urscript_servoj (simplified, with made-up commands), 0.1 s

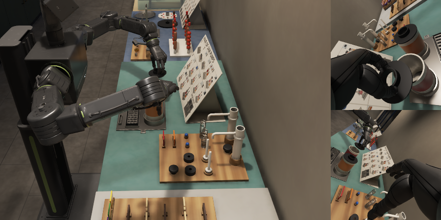R joints 132 75 -117 92 148 -70 -58, 475 -304 339, 11 32 -94, 30 89 34, 81, tips 13 -10 103, 18 89 104, 3 90 105, -11 90 102, -24 88 86. L joints 76 72 -72 123 96 -56 -11, 445 194 182, 4 -5 -100, -51 85 -6, 36, tips 13 -14 104, 20 -63 105, 6 -62 105, -9 -35 47, -18 -35 43. Torso joints 680. Base. Camera 475 -1217 957, 0 81 -58, 100 -1 -1
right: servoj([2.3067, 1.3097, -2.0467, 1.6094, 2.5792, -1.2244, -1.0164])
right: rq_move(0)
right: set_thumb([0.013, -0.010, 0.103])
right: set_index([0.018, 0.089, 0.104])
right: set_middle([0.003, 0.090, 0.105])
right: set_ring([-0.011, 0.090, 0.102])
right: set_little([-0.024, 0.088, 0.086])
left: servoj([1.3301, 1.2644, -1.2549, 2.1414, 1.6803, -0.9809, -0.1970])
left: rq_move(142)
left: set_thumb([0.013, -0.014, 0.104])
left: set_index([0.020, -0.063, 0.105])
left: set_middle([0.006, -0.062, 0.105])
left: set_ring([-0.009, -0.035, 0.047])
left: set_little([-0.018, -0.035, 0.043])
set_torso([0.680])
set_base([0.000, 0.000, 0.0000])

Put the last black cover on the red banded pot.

right: servoj([2.3070, 1.3099, -2.0466, 1.6105, 2.5791, -1.2237, -1.0156])
left: servoj([1.3453, 1.1754, -1.2755, 2.2104, 1.5685, -1.0367, -0.0174])
left: rq_move(188)
left: set_thumb([0.015, -0.036, 0.099])
left: set_index([0.019, -0.051, 0.103])
left: set_middle([0.005, -0.051, 0.102])
left: set_ring([-0.008, -0.035, 0.047])
